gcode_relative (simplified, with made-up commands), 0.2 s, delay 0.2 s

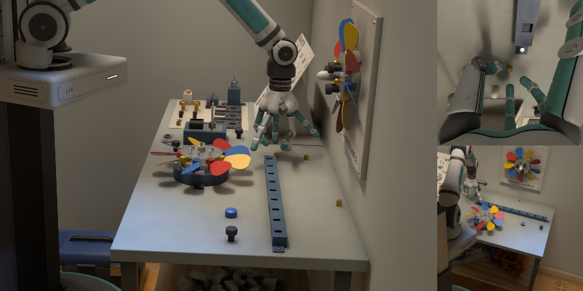R 564 335 45, 0 0 -100, -89 46 0, 40, tips 0 -28 147, 113 -37 129, 16 23 147, -17 22 146, -113 -37 129. Camera 1183 -1358 614, -40 86 -31, 90 43 3

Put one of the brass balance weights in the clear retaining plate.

G91 G1 X0.1 Y-0.2 Z-12.3 A0.0 B0.0 C0.0 S26.0
M100 (thumb) 0.0 3.2 0.0
M100 (middle) -1.4 -2.0 0.1
M100 (ring) 1.3 -1.5 0.1
